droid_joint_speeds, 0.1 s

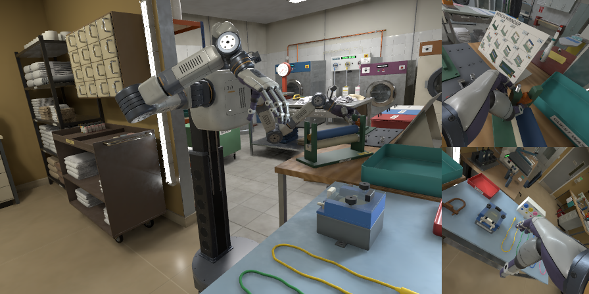R joints 88 72 -62 114 -104 86 -140, 518 -339 325, 0 0 -100, 100 0 0, 96, tips 15 -12 123, 21 106 124, 4 106 125, -13 107 122, -28 104 102. L joints -2 28 33 121 29 -72 66, 510 481 165, 68 -36 -65, -46 -89 1, 17, tips 16 -25 123, 15 -70 125, 7 -44 64, -10 -42 58, -22 -40 52. Torso joints 733. Base. Camera 931 -958 444, -67 69 -26, 73 68 -8

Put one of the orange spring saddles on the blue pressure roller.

[0.00, 0.00, 0.00, 0.00, 0.00, 0.00, 0.00, 0.00, 0.000, 0.000, 0.000, 0.000, 0.000, 0.000, 0.000, 0.000, 0.000, 0.000, 0.000, 0.000, 0.000, 0.000, 0.000, 0.00, 0.00, 0.00, 0.00, 0.00, 0.00, 0.00, 0.73, -0.008, 0.019, 0.006, 0.000, 0.000, 0.000, 0.000, 0.000, 0.000, 0.001, 0.012, -0.007, 0.000, 0.000, 0.000, 0.000, 0.000, 0.000, 0.00]
